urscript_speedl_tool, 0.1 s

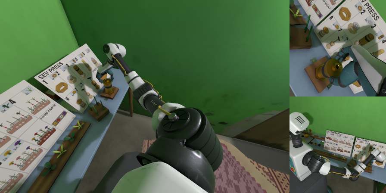R -233 494 564, 0 100 0, -97 0 -24, 52, tips 15 12 125, 24 79 125, 6 78 125, -10 43 56, -22 42 51. Base. Head -56 47. Camera 624, 5 75 66, 100 -7 0

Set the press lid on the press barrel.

speedl(in_tool([0.000, 0.002, 0.004, 0.01, 0.00, 1.29]), a=5)
rq_move(157)
set_thumb([0.000, 0.000, 0.000])
set_index([0.000, 0.000, 0.000])
set_middle([0.000, 0.000, 0.000])
set_ring([0.000, 0.000, 0.000])
set_little([0.000, 0.000, 0.000])
set_base([0.000, 0.000, 0.00])
set_head([0.00, 0.00])
